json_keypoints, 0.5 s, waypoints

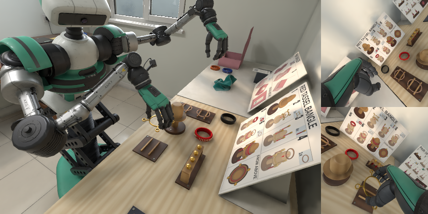R 517 -27 118, 0 1 -100, 100 -2 0, 63, tips 15 8 125, 21 87 126, 4 86 125, -12 81 122, -28 83 109. L 574 334 281, 0 0 -100, -94 35 0, 23, tips 15 -28 124, 21 -66 125, 4 -66 125, -12 -67 122, -27 -69 109. Base. Camera 765 -470 503, -40 73 -55, 86 51 6
{"right": {"points": [517.4, -28.5, 237.7, 475.8, -26.5, 117.7, 558.9, -27.9, 117.6], "thumb": [15.1, 7.9, 124.7], "index": [21.3, 86.6, 125.6], "middle": [3.8, 85.6, 125.2], "ring": [-12.3, 81.4, 121.7], "little": [-27.8, 82.5, 108.9]}, "left": {"points": [574.3, 333.7, 400.5, 554.2, 341.6, 280.5, 594.5, 326.5, 280.5], "thumb": [14.8, -27.9, 124.5], "index": [20.9, -65.7, 125.4], "middle": [4.1, -66.1, 124.9], "ring": [-12.4, -66.8, 121.6], "little": [-27.5, -68.5, 109.4]}, "base": [0.0, 0.0, 0.000]}

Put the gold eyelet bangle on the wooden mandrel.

{"right": {"points": [528.9, 74.1, 278.2, 496.8, 88.5, 158.5, 559.3, 60.6, 158.0], "thumb": [15.3, 16.6, 124.5], "index": [21.1, 81.1, 125.7], "middle": [4.0, 81.8, 125.0], "ring": [-12.4, 81.9, 121.6], "little": [-27.8, 83.1, 108.9]}, "left": {"points": [574.0, 333.7, 400.9, 554.0, 341.5, 280.9, 594.4, 326.4, 280.9], "thumb": [14.8, -27.7, 123.9], "index": [20.9, -65.9, 125.4], "middle": [4.1, -66.2, 124.9], "ring": [-12.4, -67.4, 121.7], "little": [-27.5, -69.2, 109.2]}}
